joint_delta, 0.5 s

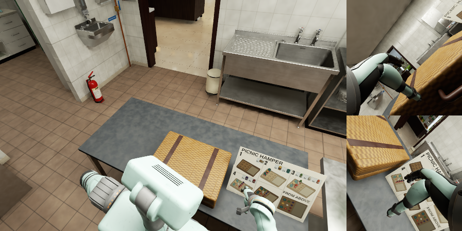R joints 3 38 -1 140 76 -111 51, 347 -249 1011, 0 0 -100, 94 34 0, 81, tips 13 -10 103, 18 89 104, 3 89 105. L joints 12 57 -82 140 -36 -104 128, 294 180 979, 74 0 -67, -67 1 -74, 81, tips 13 11 103, 18 -89 104, 3 -90 105. Torso joints 348. Base. Camera -100 -138 1944, 62 36 -70, 46 -89 -5

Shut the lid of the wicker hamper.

R500500500500499500499500t500500500i500500501m500500500 L522594538528538561521500t500500500i500500500m500500500 B500500500
